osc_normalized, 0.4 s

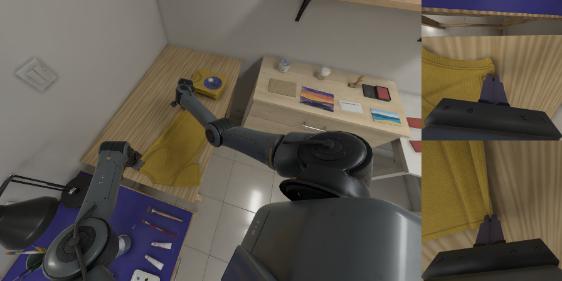R 666 -437 33, 24 2 -97, 97 8 24, 4. L 634 -3 35, 24 2 -97, 97 7 24, 4. Base. Head -56 65. Camera 194 -51 771, 24 -35 -90, -83 -56 0

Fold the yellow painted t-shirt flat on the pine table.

[0.059, 0.001, -0.063, 0.000, 0.000, 0.000, 0.92, 0.061, 0.006, -0.071, -0.002, 0.007, 0.015, 0.98, 0.000, 0.000, 0.000, 0.000, 0.000]
